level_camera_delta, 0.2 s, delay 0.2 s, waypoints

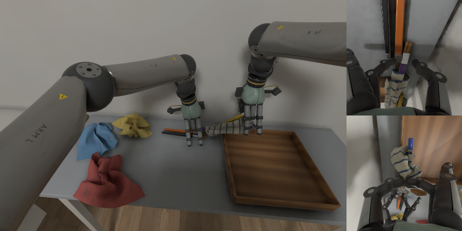R 273 436 494, 0 100 -1, 8 -1 -100, 0, tips 0 -8 129, 23 87 141, 0 9 131, -23 82 143. L 100 522 527, 27 96 3, 12 -7 99, 33, tips 0 26 145, 23 -103 129, 0 -25 146, -23 -102 129. Base. Camera 552, 0 66 75, 100 0 0

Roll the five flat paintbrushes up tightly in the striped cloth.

R500500500500500500501t500504498i500504497m500495497r500500500 L500501500500500500499t500501501i500500500m500500500r500500500 B500500500
